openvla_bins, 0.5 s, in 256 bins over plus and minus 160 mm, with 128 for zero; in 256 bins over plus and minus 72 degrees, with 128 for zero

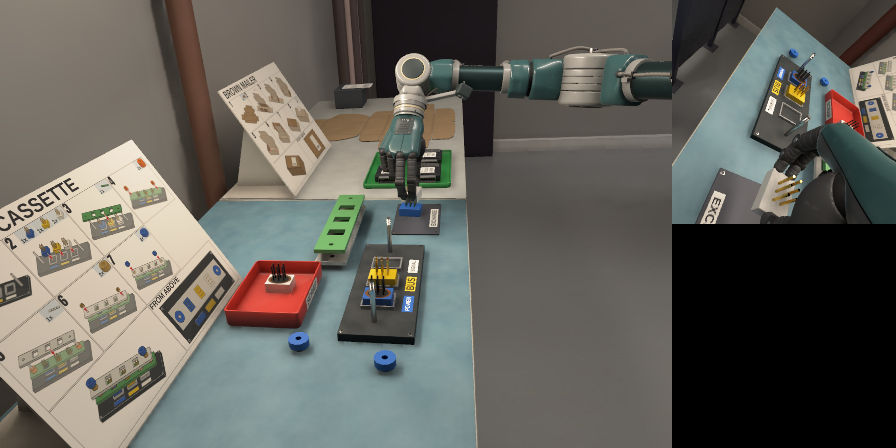R 148 -70 1050, 9 90 42, -36 42 -83, 39, tips 15 18 124, 23 72 125, 6 72 125, -10 41 58, -21 40 53. Base. Camera 1325, -9 -90 -42

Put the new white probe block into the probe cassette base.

107 121 74 133 172 148 64 128 128 128 128 128 128 128 128 128 127 130 126 128 129 126 128 128 128
